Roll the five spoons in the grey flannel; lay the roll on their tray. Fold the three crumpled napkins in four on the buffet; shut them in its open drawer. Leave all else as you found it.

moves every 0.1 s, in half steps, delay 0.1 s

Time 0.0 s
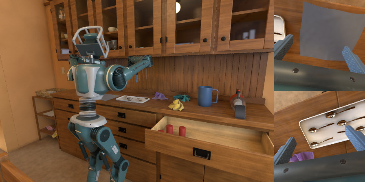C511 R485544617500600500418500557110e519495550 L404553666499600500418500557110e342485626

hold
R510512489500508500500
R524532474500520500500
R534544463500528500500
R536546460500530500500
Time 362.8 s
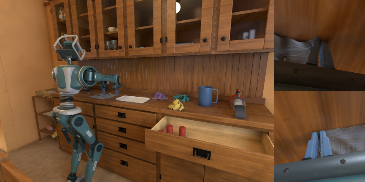C511 R434598704500600500451500413006e441536630 L383597739500600500557500583006e316527709

L504504506
R504506502 L502504505
L503506504
hold
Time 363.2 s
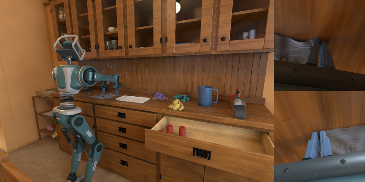C511 R434598704500600500451500413006e441536630 L384597740500600500556499583006e317527709

hold
hold
hold
hold
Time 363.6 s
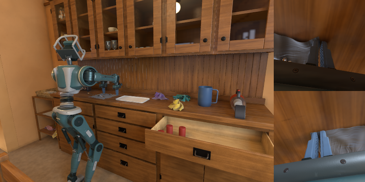C511 R434598704500600500451500413006e441536630 L384597740500600501556499583006e317527709

R501500498 L499500502
R501494498 L500492500
R500480500 L500480500
R498468499500500500540 L501468498500498500540
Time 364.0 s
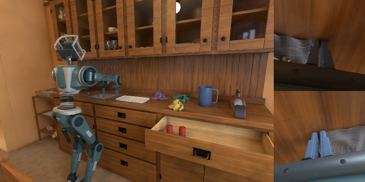C511 R434597704500600500451500413006e442536629 L384596740500600500557500582006e317527709

R492468498500498500540 L500468491500496500540
R482472495500496500540 L503474481500492500540
R469470491500496500540 L503474468500486500540
R457468487500494500532 L503470459500480500500
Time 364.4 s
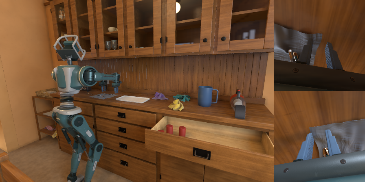C511 R432590703500600500452500412032e443533629 L384590737500600501553499585033e315524709

R454466486500492500500 L503470454498478499500
R454468486500492500500 L503472454497480501500
R461472489500494500500 L502474461499484502500
R469478491500496500500 L503480468500486500500e496482500
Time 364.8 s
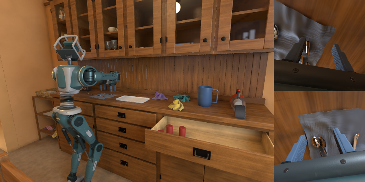C511 R422583700500600500457500410060e444531629 L385584728500600500539500592059e312520710

R479484494 L502486479498490499500
R487490495498498499500 L500492487498494499500
R494496499 L501496494
hold
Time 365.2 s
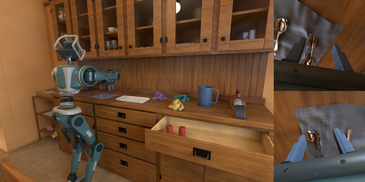C511 R418580699501600500459500409060e444529629 L385581723500600500533500594059e311518710

hold
R501500498 L504504497500502500503
R505500494 L508508493
R511500488 L515512488499506502500
R515500483 L520516483499510502500
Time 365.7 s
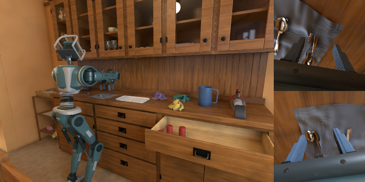C511 R418579699501600500459500409060e444529629 L386581723500600500534500594062e312518710

R520500479 L527522478502512501500
R521498477 L531526473502514501500
R521498477 L530526475500512500500
R519500480 L524524479500510500500
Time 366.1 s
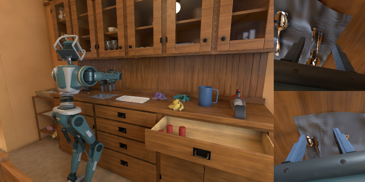C511 R422579694501600500459500409060e449529625 L391586718499600500542500591062e318520709

R513500484 L513524487
R508500488 L504528496
R504500491 L503530499
R504500493 L503528499
